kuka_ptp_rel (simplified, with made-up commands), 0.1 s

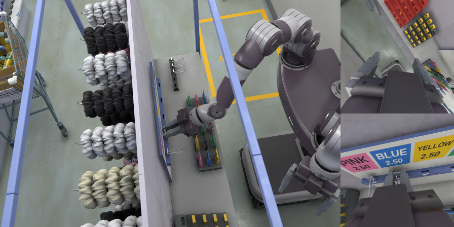R joints -32 35 21 87 57 -33 -35, 619 44 222, 86 1 -50, 1 -100 0, 20. L joints 45 -13 -7 131 0 46 1, 272 397 391, 28 27 -92, 71 -71 0, 94. Torso joints 638. Base. Camera 551 585 1246, 4 -51 -86, -99 12 -12

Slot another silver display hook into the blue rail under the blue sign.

R: PTP_REL {A1 0.00, A2 0.02, A3 -0.02, A4 0.00, A5 0.02, A6 0.00, A7 -0.07}
R: GRIP(34.8)
